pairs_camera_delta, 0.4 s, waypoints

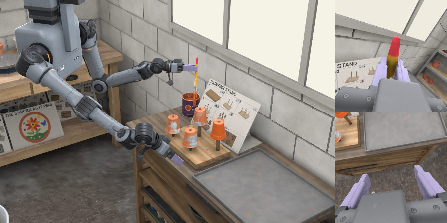R 21 189 1988, 55 50 67, 55 40 -74, 94. L 148 -231 2502, 98 8 -19, -20 25 -95, 20. Base. Camera 2300, -1 -88 -48

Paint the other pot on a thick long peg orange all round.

R: position x=+0 y=+0 z=+0 | L: position x=+18 y=+59 z=-67 rotation rx=+7.0 ry=+8.2 rz=+0.6 grip=-20 | base forward=+0 left=+0 turn_left=+0.0
